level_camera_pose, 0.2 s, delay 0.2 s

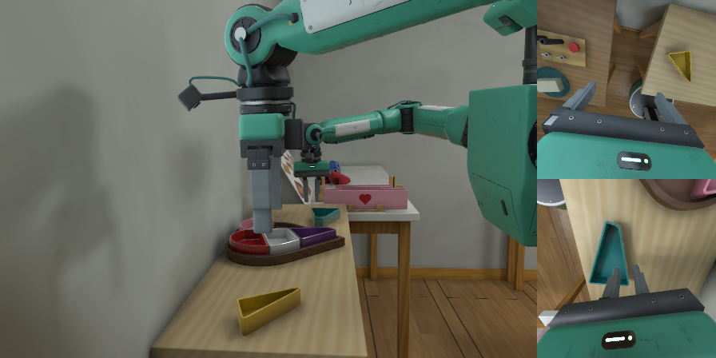R 130 297 1461, 0 100 0, -100 0 -4, 24. L -4 128 563, 0 100 0, 12 0 99, 110. Base. Camera 376, -1 15 99, 100 3 0
R533574615500600500400500496024 L499532391500600500512500599110 B500500500

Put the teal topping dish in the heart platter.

R533575616500600500400500499024
